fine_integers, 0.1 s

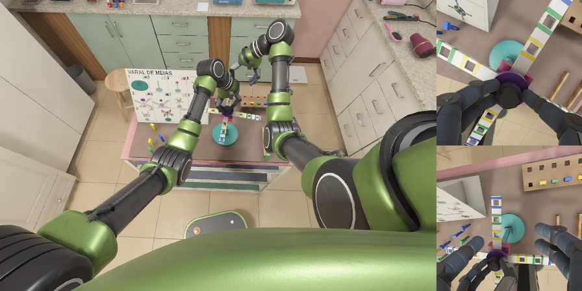R 675 -254 337, 9 13 -99, -29 -95 -15, 65, tips 0 -42 145, 12 41 147, -12 41 147. L 595 -169 263, 0 1 -100, 4 -100 -1, 29, tips 0 25 145, 12 -21 146, -12 -23 146. Base. Camera 97 -16 934, 43 -9 -90, -22 -98 0
67531,-25447,33736,-29684,4486,-1037,6529,0,-4157,14504,1152,4087,14667,-1152,4077,14672,59466,-16867,26312,-31341,-625,73,2943,0,2471,14475,1151,-2065,14604,-1152,-2300,14644,0,0,0

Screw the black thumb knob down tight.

67492,-25431,33763,-29690,4484,-1045,6583,0,-4233,14506,1152,4145,14664,-1151,4136,14669,59404,-16840,26327,-30515,-7265,-29,3303,0,2537,14467,1152,-2465,14604,-1152,-2462,14643,-7,-12,1
